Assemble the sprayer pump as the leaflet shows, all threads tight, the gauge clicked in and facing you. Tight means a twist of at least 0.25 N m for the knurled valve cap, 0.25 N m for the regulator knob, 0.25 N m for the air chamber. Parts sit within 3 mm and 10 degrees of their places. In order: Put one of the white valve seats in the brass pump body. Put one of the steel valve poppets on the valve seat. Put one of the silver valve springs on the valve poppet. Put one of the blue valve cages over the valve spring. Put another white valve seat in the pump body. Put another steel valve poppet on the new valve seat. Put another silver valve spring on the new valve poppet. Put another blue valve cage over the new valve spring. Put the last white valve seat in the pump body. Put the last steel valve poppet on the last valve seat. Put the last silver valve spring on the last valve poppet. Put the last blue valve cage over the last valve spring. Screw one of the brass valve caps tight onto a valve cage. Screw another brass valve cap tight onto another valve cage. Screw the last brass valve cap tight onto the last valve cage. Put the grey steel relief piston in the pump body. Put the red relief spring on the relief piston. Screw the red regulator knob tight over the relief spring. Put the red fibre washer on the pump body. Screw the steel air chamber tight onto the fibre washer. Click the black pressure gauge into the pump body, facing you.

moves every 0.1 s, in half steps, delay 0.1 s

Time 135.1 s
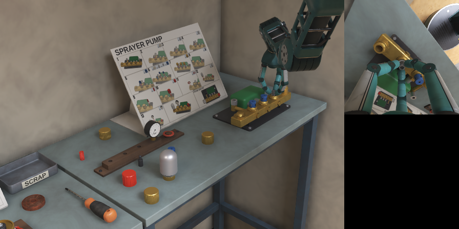C526 R578653621500600500448500414016t500485652i514508652m486508653e574593540

hold
Rt500498500
R500496500
R500484500
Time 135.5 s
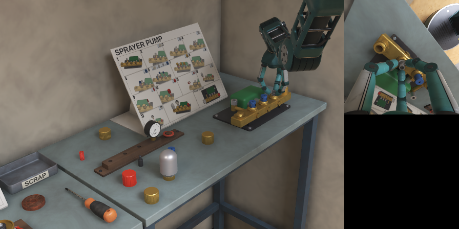C526 R578652621500600500448500414021t500481652i517510652m483510653e574593540

R497470497t500497500i503502500m497502500
R483468486t500494500i505503500m495503500
R464474471498502499500
R442484453498504499500
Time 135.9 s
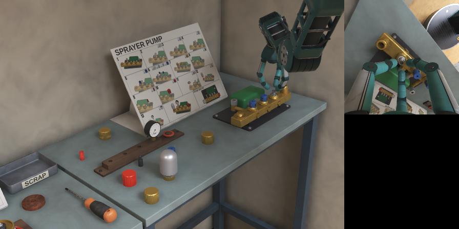C526 R575647619500600500448500414029t500477652i520511652m480511653e573594537

R426492442500506500500
R416498435
R413500432499504502500
R413500432
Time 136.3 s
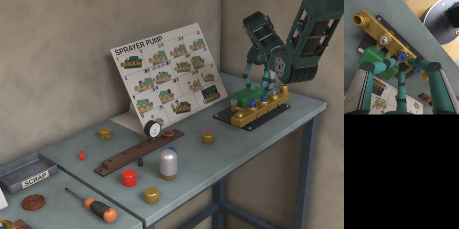C526 R559645606500600501445501416033t500475652i522512652m478512653e567599527

R414500435497502500500
R414500435
R415500434
R415502431
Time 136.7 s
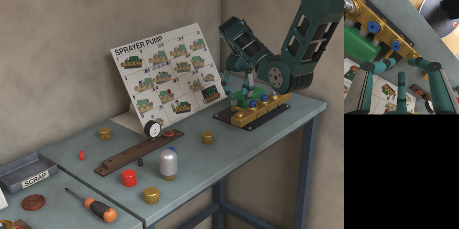C526 R540645591500600500444500417033t500475652i522513652m478512653e561601520

R413502432
R414502435
R414504435499498502500
R415510434
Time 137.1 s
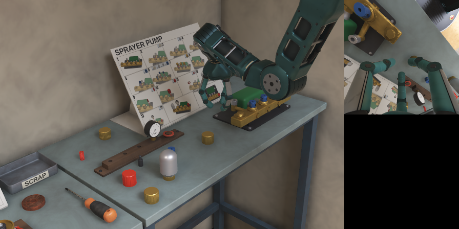C526 R521645577500600500444501417033t500475652i522513652m478512653e555601515

R415516434
R416520435500498500500
R418522436
R419528437
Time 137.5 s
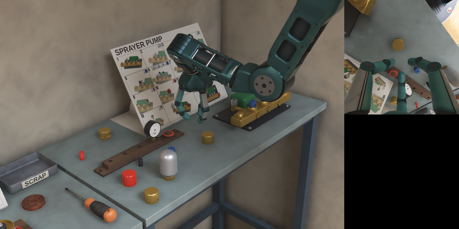C526 R502649562501600501445501416033t500475652i522513652m478512653e547599511

R427530444499498502500
R447528460
R470524476
R488514490
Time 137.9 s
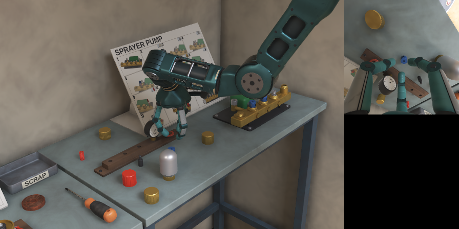C526 R488655552500600501446501416033t500475652i522513652m478512653e539595510

hold
hold
hold
hold
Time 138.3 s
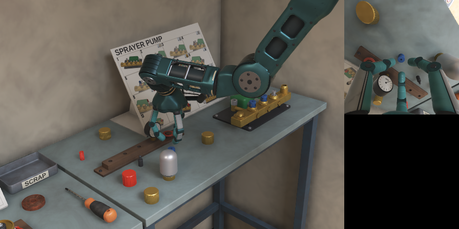C526 R488656551500600500446500416033t500475652i522513652m478512653e539595510

R500518500
R499534502
R499542502
R500542500t500502500i498499500m503498500
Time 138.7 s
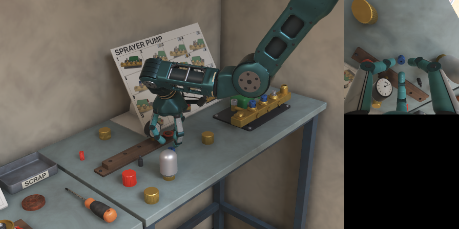C526 R487661551500600500446500416033t500475652i522513652m478512653e538595510

R500532500t500504500i496498500m505497500
R500518500
Rt500504500i496498500m505497500
Rt500504500i496498500m505497500
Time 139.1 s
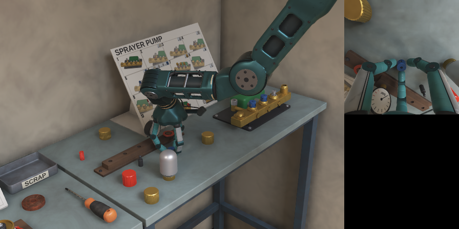C526 R487667551500600500446500416025t500479652i519511652m483510653e537594511

Rt500504500i496498500m505497500
Rt500504500i496498500m505497499
Rt500501499i498499499m503498498
Rt500505497i493496496m508495495
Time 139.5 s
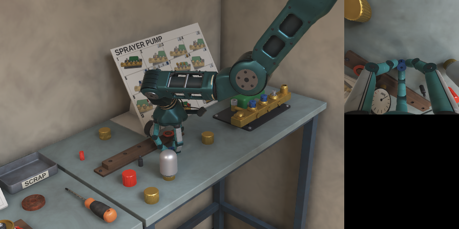C526 R487667551500600500446500416019t500482653i516509653m486508653e537594510

Rt500509496i488493493m513493493
Rt500510495i486492492m514492492
hold
hold
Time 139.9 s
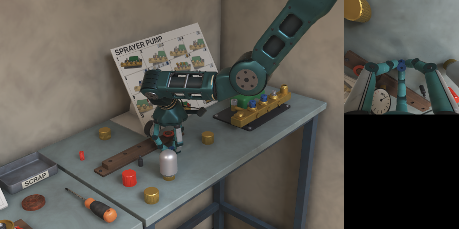C526 R487667551500600500446500416017t500482651i515509652m487508652e537594510

R502486501i488493494
R505470507500498500500
R516462521500494500500
R532460536498488499500
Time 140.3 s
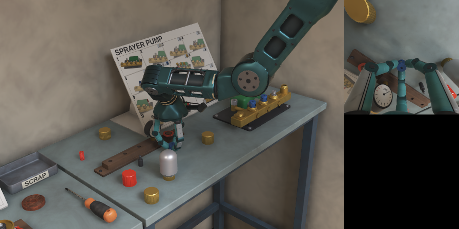C526 R489662553500600500448500415017t500482651i515509652m487508652e540596510

R548464555500482500500
R561472568500478500500
R569476577500478500500
R572478579500480500500
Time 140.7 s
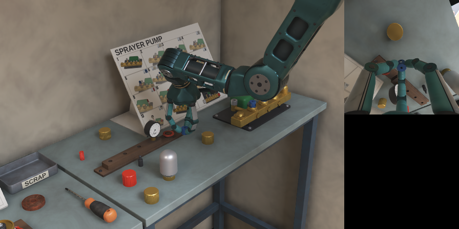C526 R502655567500600500461499408017t500482651i515509652m487508652e549599513

R576478577500484500500
R577480573501488498500
R579478571503492500500
R583478570
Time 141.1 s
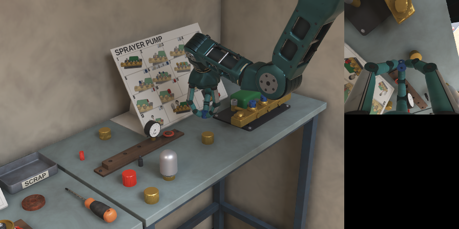C526 R519650583500600500471500404017t500482651i515509652m487508652e557600517

R584480568500498500500
R584480568
R585480566501502498500
R585478564501506498500
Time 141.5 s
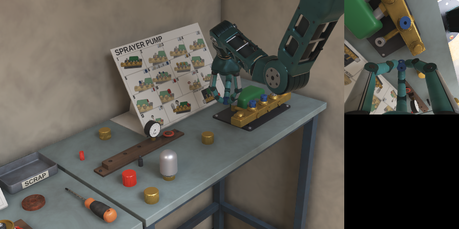C526 R537646598500600500471500404017t500482651i515509652m487508652e562599524

R589480559500510500500
R591480556500514500500
R594480553501516498500
R596482550501520498500t500509496i488492493
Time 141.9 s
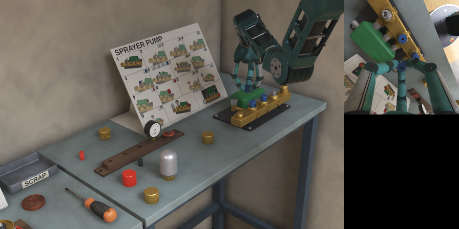C526 R557642611500600499462499408017t500482651i515509652m487508652e567597532

R592486546501520498500
R584490542501518498500
R562500532501514498500
R537508517500508500500
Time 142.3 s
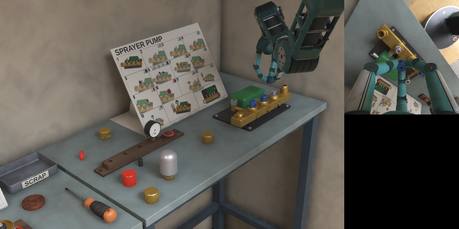C526 R575640619500600500450500413016t500482651i515509652m487508652e573593540

R517508508500504500500
R503502503
hold
R498500499501500498500
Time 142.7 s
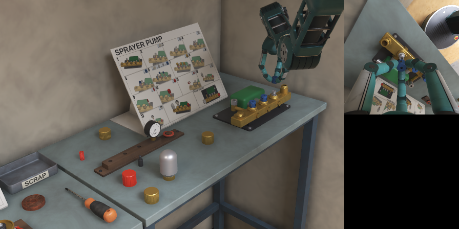C526 R577641620500600499448499414016t500482651i515509652m487508652e574592540

hold
hold
R500516500
R498532499
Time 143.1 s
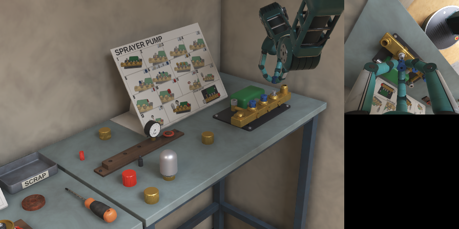C526 R577642620500600500448500414016t500482651i515509652m487508652e574592540

R498540499503500500500
R498538499507500498500
R500528497505500497500
R500516497505500497500i488492493
